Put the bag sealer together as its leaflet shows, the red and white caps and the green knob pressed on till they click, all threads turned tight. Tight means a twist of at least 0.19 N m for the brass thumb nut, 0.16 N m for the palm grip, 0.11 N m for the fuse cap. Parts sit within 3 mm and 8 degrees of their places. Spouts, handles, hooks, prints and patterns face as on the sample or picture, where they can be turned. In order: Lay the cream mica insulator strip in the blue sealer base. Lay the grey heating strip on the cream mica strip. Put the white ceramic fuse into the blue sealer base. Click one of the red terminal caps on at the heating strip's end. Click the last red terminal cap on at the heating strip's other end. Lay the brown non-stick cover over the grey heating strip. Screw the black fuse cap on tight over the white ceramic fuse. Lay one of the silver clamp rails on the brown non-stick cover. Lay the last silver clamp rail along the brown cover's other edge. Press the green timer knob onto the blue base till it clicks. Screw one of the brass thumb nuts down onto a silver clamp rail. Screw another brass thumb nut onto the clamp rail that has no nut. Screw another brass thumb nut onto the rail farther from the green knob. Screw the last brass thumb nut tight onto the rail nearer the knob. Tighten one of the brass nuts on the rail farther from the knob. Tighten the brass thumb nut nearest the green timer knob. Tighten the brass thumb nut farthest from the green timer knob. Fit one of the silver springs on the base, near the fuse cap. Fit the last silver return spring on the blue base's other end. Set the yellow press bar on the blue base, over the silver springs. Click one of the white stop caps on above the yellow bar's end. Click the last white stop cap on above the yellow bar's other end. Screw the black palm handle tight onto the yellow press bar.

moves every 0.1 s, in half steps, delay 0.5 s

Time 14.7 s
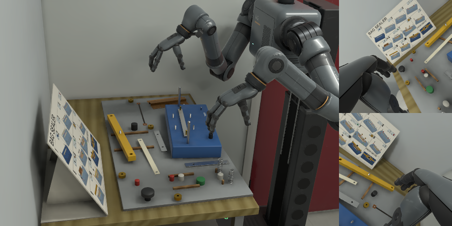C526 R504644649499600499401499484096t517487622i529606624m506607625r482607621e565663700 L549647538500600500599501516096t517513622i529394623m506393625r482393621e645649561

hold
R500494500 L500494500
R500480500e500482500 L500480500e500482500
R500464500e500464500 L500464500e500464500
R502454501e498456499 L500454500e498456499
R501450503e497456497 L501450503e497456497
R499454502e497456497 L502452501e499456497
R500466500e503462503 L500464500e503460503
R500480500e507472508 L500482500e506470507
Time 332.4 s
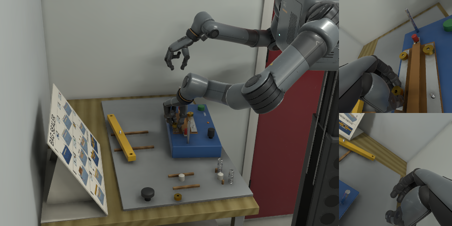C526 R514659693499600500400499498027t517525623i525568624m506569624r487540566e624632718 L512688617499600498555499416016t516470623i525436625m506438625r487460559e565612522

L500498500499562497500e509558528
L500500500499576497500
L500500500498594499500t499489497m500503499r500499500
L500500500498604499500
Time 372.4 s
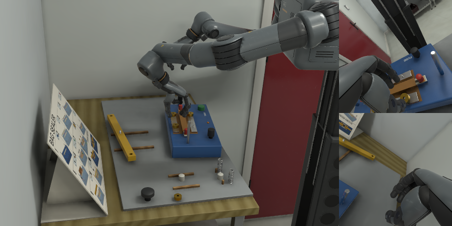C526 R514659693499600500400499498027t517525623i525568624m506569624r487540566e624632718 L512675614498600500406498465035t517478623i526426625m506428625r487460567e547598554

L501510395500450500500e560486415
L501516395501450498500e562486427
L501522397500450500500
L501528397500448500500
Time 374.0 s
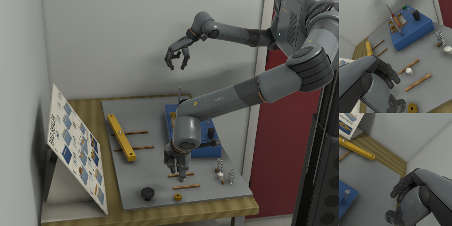C526 R514659693499600500400499498027t517525623i525568624m506569624r487540566e624631718 L513689529499600499530500405034t517478623i526428625m506428625r487460567e586587493

L502512501
L501528498497498501500
L501534498
L500528500
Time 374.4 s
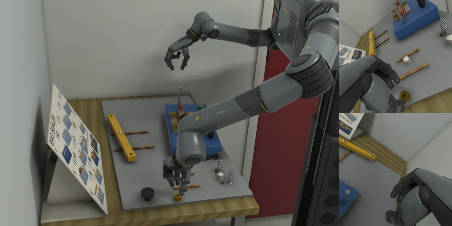C526 R514659693499600500400499498027t517525623i525568624m506569624r487540566e624631718 L512696525499600500538500407034t517478623i526428625m506428625r487460567e586591494

L499518502
L500512500
hold
hold
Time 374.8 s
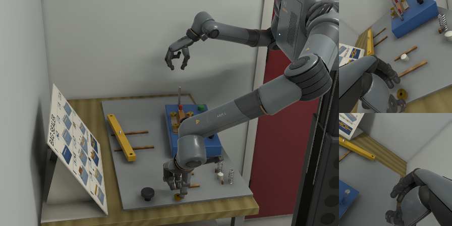C526 R514659693499600500400499498027t517525623i525568624m506569624r487540566e624632718 L513700525499600498538499408034t517478623i526428625m506428625r487460567e586593494

hold
Lt500496501i499506500m500505500
hold
Li499506500m500505500
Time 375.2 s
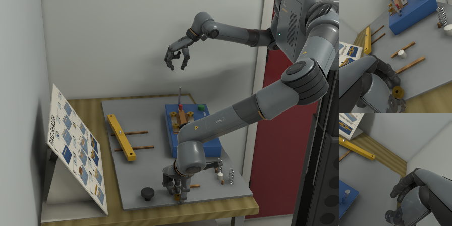C526 R514659693499600500400499498027t517525623i525568624m506569624r487540566e624631718 L513704525499600498538499408034t517478623i526428625m506428625r487460567e585597496

Lt500495500i499506500m500505500
Lt500495500i499506500m500505500
Lt500494500i499506500m500505500
Lt500499500i500502500m500505500
Lt501496499i500503499m500501499
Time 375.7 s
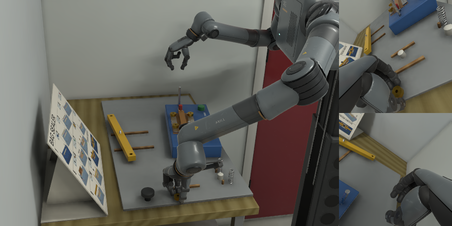C526 R514659693499600500400499498027t517525623i525568624m506569624r487540566e624631718 L513703525499600498538499408026t517475624i525433625m506432625r487460567e585597496

Lt501491497i500505498m500503498r500500499
Lt501486496i499507498m500504498r500500497
Lt501489497
Lr500500497
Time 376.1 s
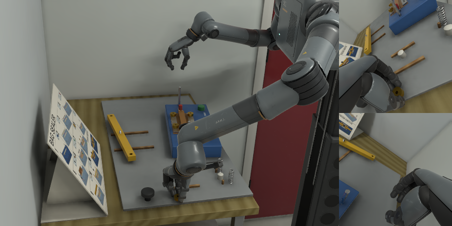C526 R514659693499600500400499498027t517525623i525568624m506569624r487540566e624631718 L513703525499600498538499408018t516472624i525437626m506437625r487460567e585597496

Lr500500497
Lr500500497
hold
Lr500500497
